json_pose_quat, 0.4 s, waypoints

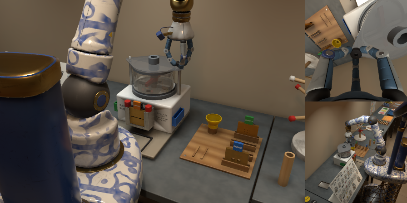R 476 -161 262, 0 0 -100, 93 36 0, 23, tips 0 -20 146, 17 9 146, -18 9 146. Base. Camera -509 -299 654, 85 21 -48, 23 -97 -2
{"arm": {"position": [0.476, -0.161, 0.262], "rotation": [0.001, -0.565, -0.825, 0.000], "gripper": 0.023, "thumb": [0.000, -0.020, 0.146], "index": [0.017, 0.009, 0.146], "middle": [-0.018, 0.009, 0.146]}, "base": [0.000, 0.000, 0.000]}

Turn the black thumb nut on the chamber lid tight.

{"arm": {"position": [0.477, -0.160, 0.262], "rotation": [0.002, -0.871, -0.490, -0.001], "gripper": 0.008, "thumb": [0.000, -0.010, 0.142], "index": [0.003, 0.003, 0.140], "middle": [-0.004, 0.002, 0.140]}}
